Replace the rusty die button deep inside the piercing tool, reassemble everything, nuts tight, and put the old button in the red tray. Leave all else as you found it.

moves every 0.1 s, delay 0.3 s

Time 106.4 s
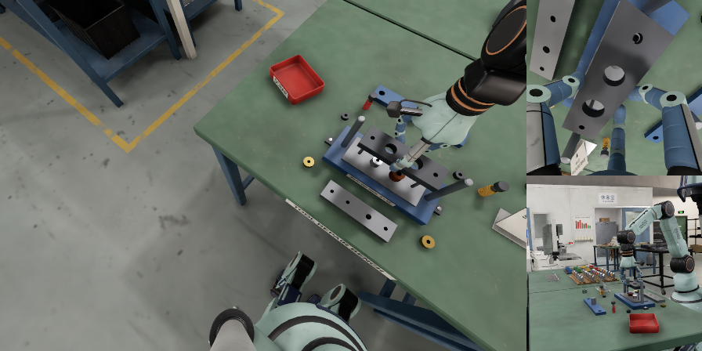C569 R578611306496600494561507579047t500452647i516517643m485517643e557512233

R511498513
R522500528i484477485m513478487
R529505538i489478489m511478489
R531510539
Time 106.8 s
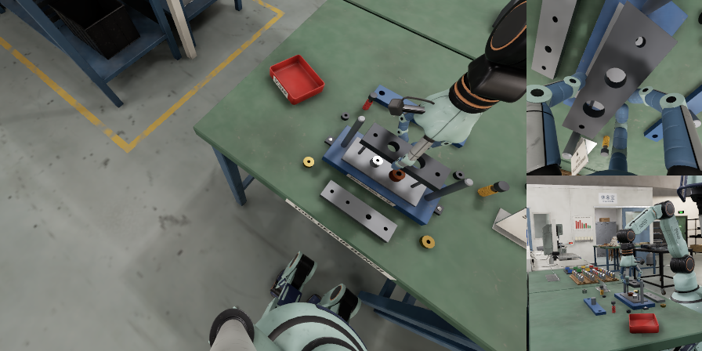C569 R578611306496600494561507579044t500454647i510519641m490519641e557512233

R529520536500501500500
R525529531i490477489m510477489
R517534520
R509534511
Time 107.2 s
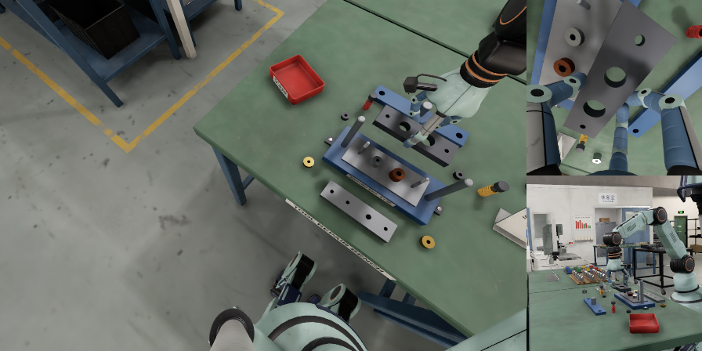C569 R591615322495600494561508578043t500454647i510519641m491519641e564521247

R503526504i491476489m509476489
R500514500
R500506499
R500504499t500531492i491483492m509483492
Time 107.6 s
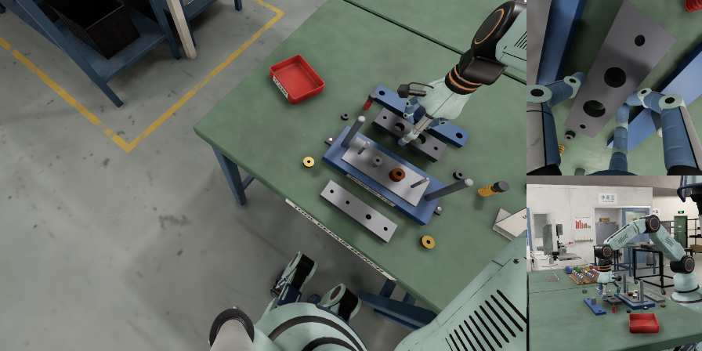C569 R597632330495600494562508578043t500454647i510519641m491519641e570534260

R500501499500500500500t500511498i497494498m503494498
R499499499501500499500t500499500i501500500m499500500
R499498499503500497500t500497500i503501500m497501500
R499497498505500496500t500495500i504502500m496502500
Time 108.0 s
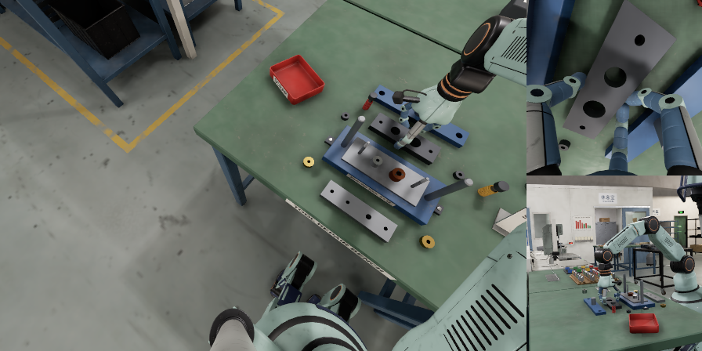C569 R597634330496600494562507578043t500454647i510519641m491519641e570535261

R498497498506500496500t500487500i526511504m474511504
R498497499505500496500t500493500i527509504m472509504
R499498499503500497500t500492500i534507504m467507504
R500499500t500501500i518500502m482500502
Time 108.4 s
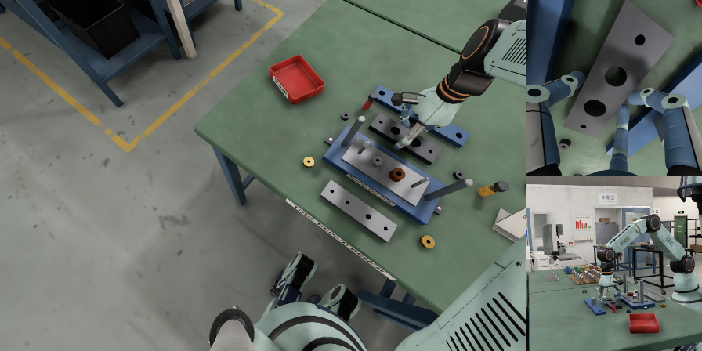C569 R597633330501600500562499578056t500447647i516523642m485523642e569531257

Rt500504500i508497501m492497501
Rt500507500
Rm500498500
hold
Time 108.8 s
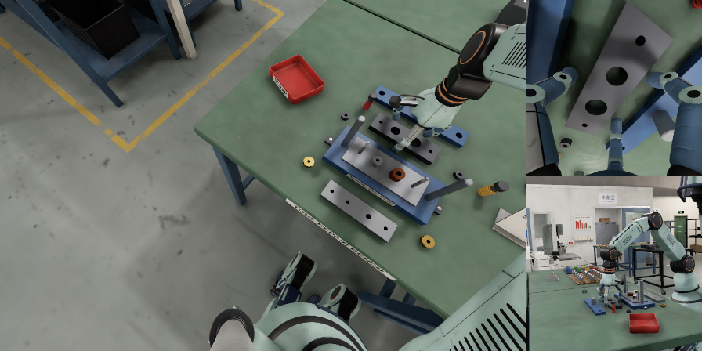C569 R597633330503600503562496578094t500442647i545529646m455528646e568529256

hold
hold
R500486500t500511500i490494500m510494500
R499473498499500501500
R493472485t500511500i490494500m511494500
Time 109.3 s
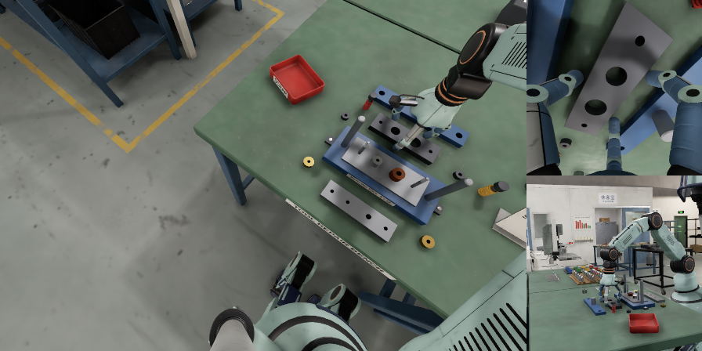C569 R597633330503600503562496578088t500448647i545526646m455526646e568529256

R487478472499499501500t500512500i490494500m510494500
R482486463499499501500t500512500i490494500m510494500
R479495459498500501500t500511500i490494500m510494500
R479500458498500501500t500508497i490494497m511494497
